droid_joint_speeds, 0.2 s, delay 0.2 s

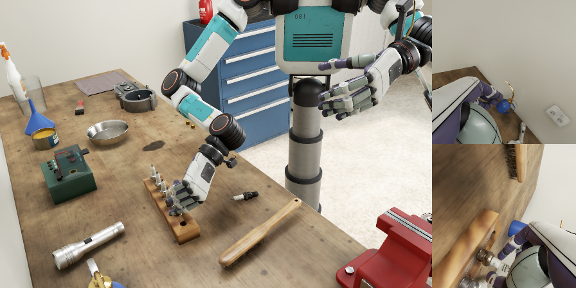R joints 29 38 -47 100 -12 -78 2, 560 -311 70, 22 -83 -52, 93 34 -16, 4, tips 22 30 122, 21 68 123, 6 30 89, -8 25 78, -18 28 74. L joints 36 27 -19 116 66 -64 78, 520 18 368, -6 -97 -24, -98 2 19, 93, tips 15 10 122, 21 -103 119, 4 -105 123, -13 -106 119, -28 -101 98. Torso joints 548. Camera 1174 -22 621, -83 -23 -51, -22 97 -7

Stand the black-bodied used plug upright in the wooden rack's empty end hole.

[0.01, -0.01, -0.01, -0.03, 0.01, 0.02, -0.01, 0.96, 0.000, 0.000, 0.000, 0.000, 0.000, 0.000, 0.000, 0.000, 0.000, 0.000, 0.000, 0.000, 0.000, 0.000, 0.000, 0.00, 0.00, 0.00, -0.03, 0.01, 0.01, -0.02, 0.00, 0.000, 0.000, 0.000, 0.000, 0.000, 0.000, 0.000, 0.000, 0.000, 0.000, 0.000, 0.000, 0.000, 0.000, 0.000, 0.000]
